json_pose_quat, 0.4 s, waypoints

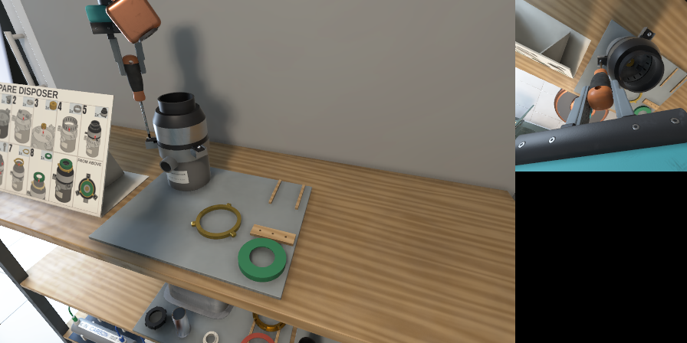R 667 117 327, 0 0 -100, 65 -76 0, 31. Base. Camera 146 -328 461, 80 23 -55, 28 -96 0
{"arm": {"position": [0.667, 0.117, 0.327], "rotation": [0.001, 0.937, 0.348, 0.001], "gripper": 0.031}, "base": [0.000, 0.000, 0.000]}

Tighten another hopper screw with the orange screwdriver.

{"arm": {"position": [0.667, 0.117, 0.333], "rotation": [0.001, 0.889, 0.459, -0.001], "gripper": 0.021}}
